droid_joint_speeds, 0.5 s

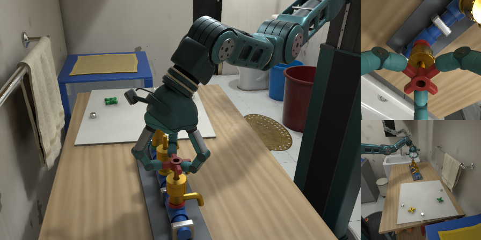R joints -17 66 42 -15 -70 -160, 714 161 143, 2 -1 -100, -100 6 -2, 39, tips 0 -27 136, 23 14 136, -25 14 136. Torso joints 634. Base. Camera 968 602 504, -47 -75 -46, -85 53 0

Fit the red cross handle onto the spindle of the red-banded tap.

[0.00, -0.02, -0.17, -0.02, 0.18, 0.06, 0.84, 0.000, 0.000, 0.000, 0.000, 0.000, 0.000, 0.000, 0.000, 0.000, 0.000, 0.000, 0.000, 0.000]
